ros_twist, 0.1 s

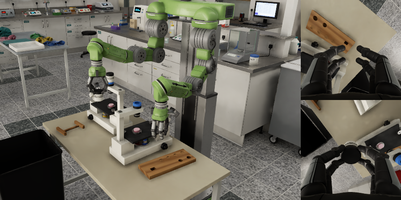R 552 -132 379, 0 0 -100, -87 49 -1, 28, tips 21 -20 144, 18 23 145, -18 24 145, -18 -23 145. L 454 297 264, 0 0 -100, 87 50 0, 27, tips 18 21 146, 18 -22 146, -18 -22 146, -18 22 147. Base. Camera 1272 1237 976, -58 -72 -39, -78 62 2

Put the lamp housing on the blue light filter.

right_twist: {linear: {x: 0.000, y: 0.000, z: 0.000}, angular: {x: 0.00, y: 0.00, z: 0.00}}
right_gripper: {position: 0.013}
right_thumb: {thumb_x: 0.000, thumb_y: 0.000, thumb_z: 0.000}
right_index: {index_x: 0.000, index_y: 0.000, index_z: 0.000}
right_middle: {middle_x: 0.000, middle_y: 0.000, middle_z: 0.000}
right_ring: {ring_x: 0.000, ring_y: 0.000, ring_z: 0.000}
left_twist: {linear: {x: 0.000, y: 0.000, z: 0.000}, angular: {x: 0.00, y: 0.00, z: 0.00}}
left_gripper: {position: 0.027}
left_thumb: {thumb_x: 0.000, thumb_y: 0.000, thumb_z: 0.000}
left_index: {index_x: 0.000, index_y: 0.000, index_z: 0.000}
left_middle: {middle_x: 0.000, middle_y: 0.000, middle_z: 0.000}
left_ring: {ring_x: 0.000, ring_y: 0.000, ring_z: 0.000}
cmd_vel: {linear: {x: -0.030, y: -0.034}, angular: {z: 0.00}}
